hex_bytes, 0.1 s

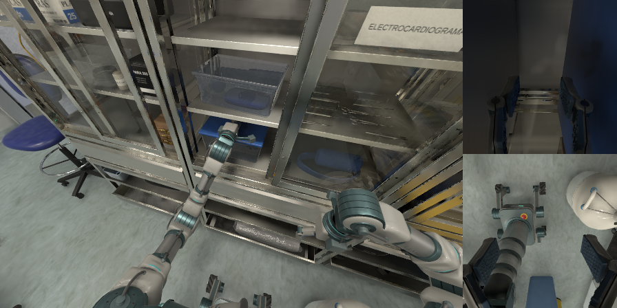R 249 536 143, -1 100 0, 96 1 -28, 96. L 30 439 624, 32 1 95, -1 100 -1, 50. Base. Head 16 47. Camera 1574, 0 73 68, 100 0 0

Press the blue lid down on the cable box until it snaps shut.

8008008008008008000008428016EA8008008007A0800800800800800
